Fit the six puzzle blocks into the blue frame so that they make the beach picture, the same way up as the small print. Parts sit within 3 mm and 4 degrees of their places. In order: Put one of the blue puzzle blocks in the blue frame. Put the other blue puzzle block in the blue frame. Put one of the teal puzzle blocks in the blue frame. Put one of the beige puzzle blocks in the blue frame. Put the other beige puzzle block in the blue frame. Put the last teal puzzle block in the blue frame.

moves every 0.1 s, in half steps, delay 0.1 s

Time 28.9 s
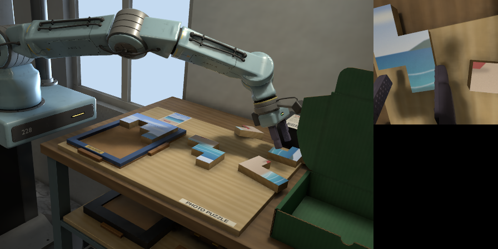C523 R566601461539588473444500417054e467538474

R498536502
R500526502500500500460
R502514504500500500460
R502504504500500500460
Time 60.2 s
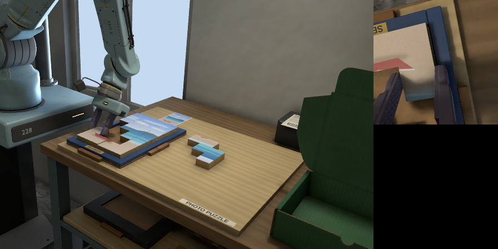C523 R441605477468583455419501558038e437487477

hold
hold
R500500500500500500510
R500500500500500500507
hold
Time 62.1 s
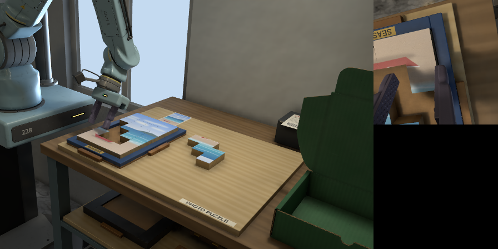C523 R441599477471584455418501557047e433482479

R560480499534462462500
R576482498537452454500
R588484496530444463500e450488467
R596488496519438474500e478506462
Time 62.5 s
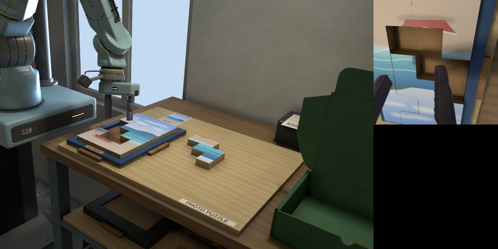C523 R456595477507596474406515531054e418474476

R602490493508436481500e500518464
R602490491502436486500
R602492491498438486500
R600496491494438485500
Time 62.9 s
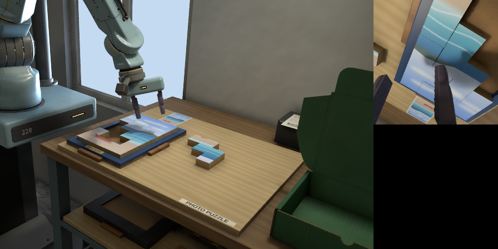C523 R477592475528595489405527486054e416477468

R598496491492438485500
R598498491490440485500
R582502491487452495500e527552453
R562504493485464508500e530550463
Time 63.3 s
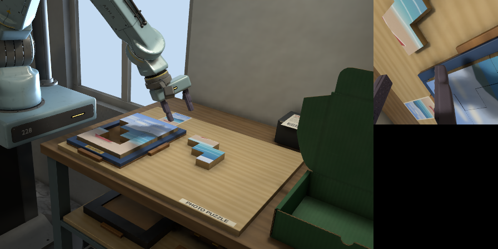C523 R498591474541591498424533444054e422485459

R551504492484468516500
R547508493480470522500
R546512493479470528500
R536516494483476526500
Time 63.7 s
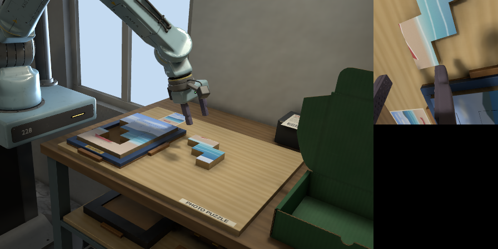C523 R509593472528596493436514424054e430496455

R522516496488484519500
R510510497493492511500
hold
hold
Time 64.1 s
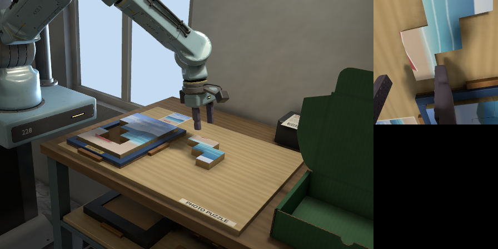C523 R514595471517598488443500418054e439502458

R500500500
R500502500
R496514502
R491528507
R491540507
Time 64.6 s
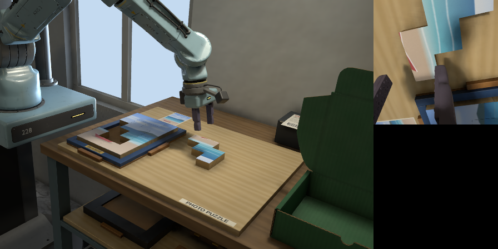C523 R513596471517598488443500418054e439502458

R494542505
R498536502
R500522500500500500460
R500510502500500500460
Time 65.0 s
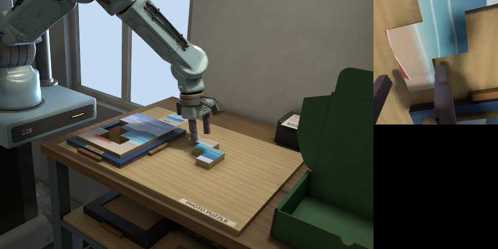C523 R512605472517598488443500418054e442506458

R502504502500500498460
R502502502500500500460
R502502502500500500500
hold
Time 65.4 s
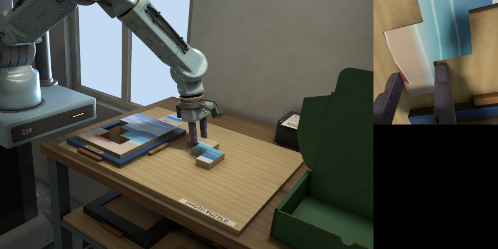C523 R512606473517598488443500418038e443506458

hold
R500492500
R500482500
R500466500
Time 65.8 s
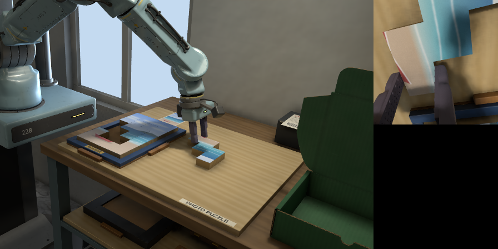C523 R513605473517598488443500418038e443506458

R498458500500502500500e482480500
R492462499500514500500e484478504
R483476496500530500500e489478511
R475486495498548500500e492474519
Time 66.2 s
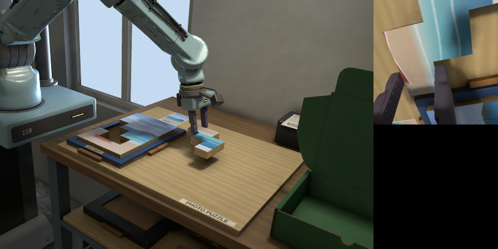C523 R511597472516598487437500422038e439502458

R465490496498562500500e494474521
R459490494500572500500
R455490495500580500500
R453492495498584500500
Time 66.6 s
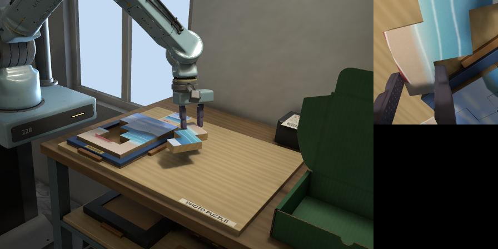C523 R503595471509598481408500461038e438496462

R453494497498584500500
R451496495500586502500
R453498495500584500500
R453498497500584500500e488490501
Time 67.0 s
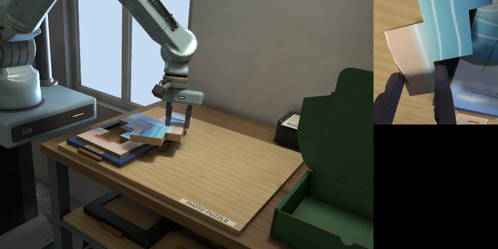C523 R493594470495598480403500524038e436491467

R454498499500584500500
R454500499500584500500
R454500499500584502500
R453500497500584502500
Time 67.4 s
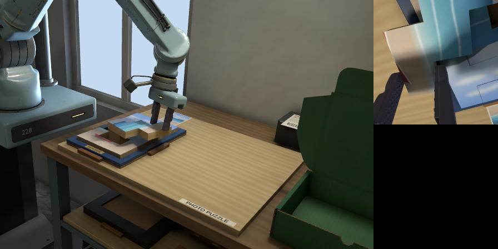C523 R481594470483598489444500583038e432488467

R458500499500582500500
R456504499500582500500
R458504499500582502500e477490490
R460506498500580502500e477490490
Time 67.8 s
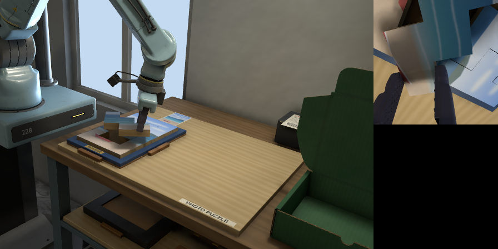C523 R473595470480598500496500600038e429485467

R464506500500572500500e479488494
R470508499498560500500e483490496
R476510499500548500500e490496497
R484512500500534502500e496500496
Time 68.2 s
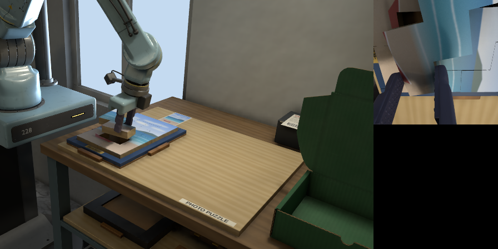C523 R465597469482598509546500589038e424483465

R488512499500520502500
R494508501500510500500
hold
hold
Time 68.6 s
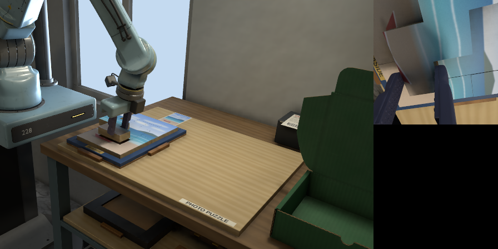C523 R463599469483598512558500582038e423483465

hold
R500502500
R500504502
R502506502
R502508500
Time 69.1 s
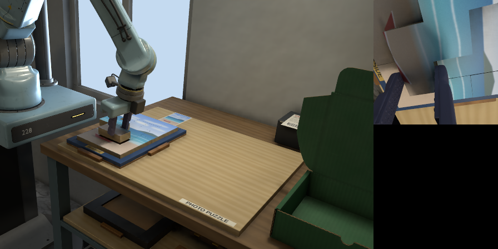C523 R463599470483598512558500582038e424483465

R500510500
R498510500
R500510500
R500510500
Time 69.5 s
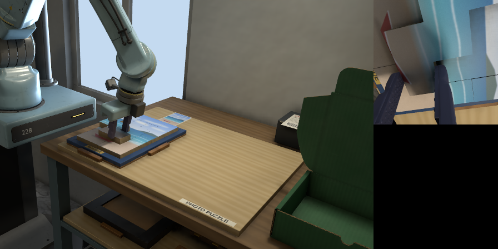C523 R463601470483598512558500582038e425485464

R500510500
R500510500
R500508500
hold
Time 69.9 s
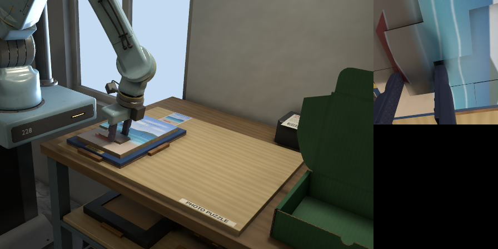C523 R464604469483598512558500582038e426486463

hold
R500500500
R500500500500500500510
R500500500500500500507
hold
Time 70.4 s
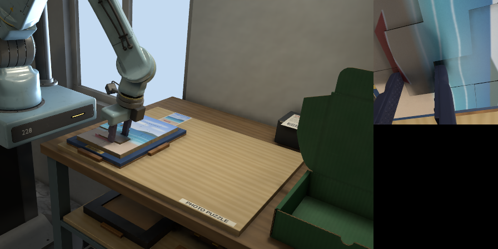C523 R463604469483598512558500582041e427486463

hold
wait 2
R500498502
R502494502
R502488502
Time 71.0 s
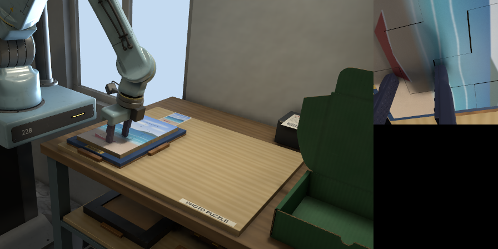C523 R464604470483598512558500582045e427486463

R500484500
R500476500
R500464500500500500527
R502442498497500492500
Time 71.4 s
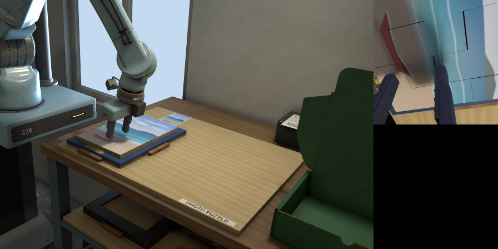C523 R464600470483598512558500582045e425484465

R502424498492500485500
R504422498487500477500
R506430497483500470500
R508440497480500466500
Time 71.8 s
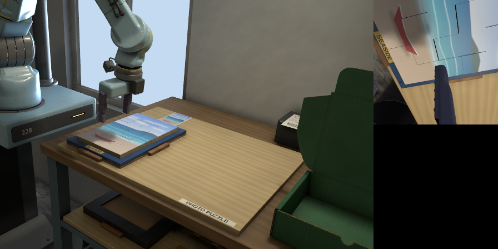C523 R464585469494600506557498582072e414474472

R508450497480500466500
R508460495485502469500
R504468496487502475500
R502478498490500483500
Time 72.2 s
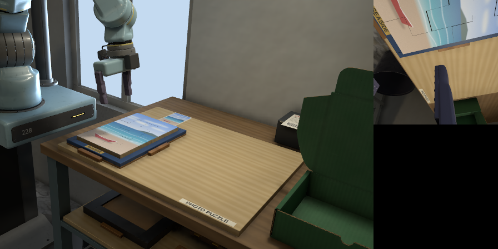C523 R466574469519598492557496582072e402465485

R502486500495500490500
R502494500497500494500
hold
hold
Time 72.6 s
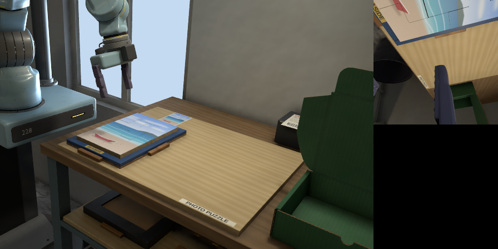C523 R466570468528595487557494582072e398463489

hold
hold
hold
hold
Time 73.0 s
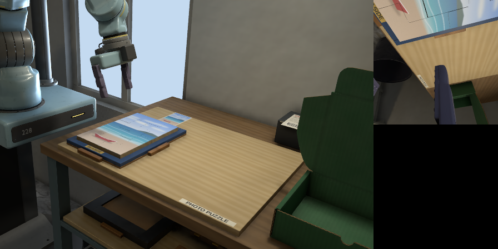C523 R466571469528595487557494582072e398463489

hold
hold
hold
hold
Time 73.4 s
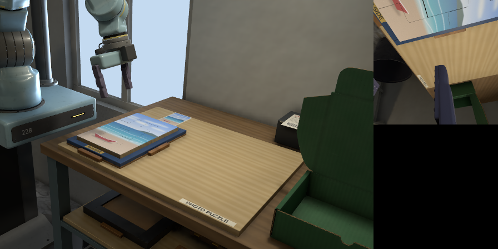C523 R466571469528595487557494582072e398463489

done
